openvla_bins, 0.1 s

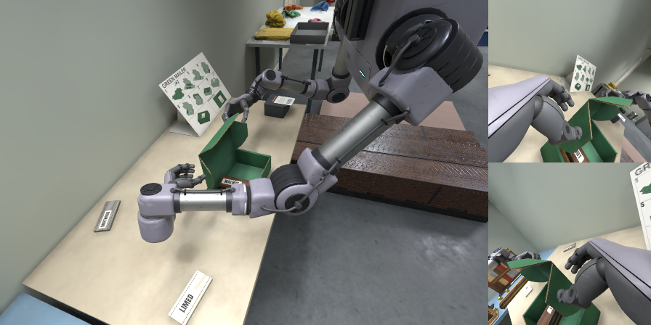R -32 -161 932, -1 89 -45, -99 3 10, 40, tips 15 19 124, 23 74 125, 5 75 125, -13 75 122, -34 75 109. L -148 33 740, 67 -26 70, 73 42 -54, 41, tips 15 -19 125, 23 -75 125, 5 -75 125, -13 -75 122, -34 -75 109. Base. Camera 714, -7 -72 -68

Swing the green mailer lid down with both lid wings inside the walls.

126 132 124 128 128 131 107 128 128 128 128 128 128 128 128 128 128 128 128 128 128 128 128 124 132 128 128 128 108 128 128 128 128 128 128 128 128 128 128 128 128 128 128 128 128 128 128
